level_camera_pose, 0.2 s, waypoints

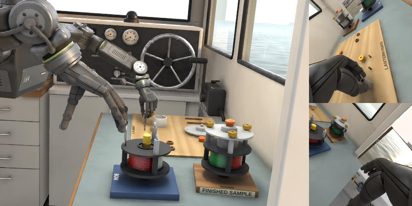R -97 198 645, 0 100 0, 97 0 23, 81, tips 13 -10 103, 18 89 104, 3 90 105, -11 90 102, -24 88 86. L -11 417 1549, 0 100 0, -55 0 83, 13, tips 12 -26 104, 20 -53 105, 5 -51 105, -8 -34 55, -18 -33 50. Base. Camera 467, 2 23 97, 100 -7 0
R476549411500600500597500523081t500500500i500500500m500500500r500500500l500500500 L497604637500600500445500583013t500500500i500500500m500500500r500500500l500500500 B500500500

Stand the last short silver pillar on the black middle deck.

L497605637500600500445500584005t500496500i500503500m500505500r500500499
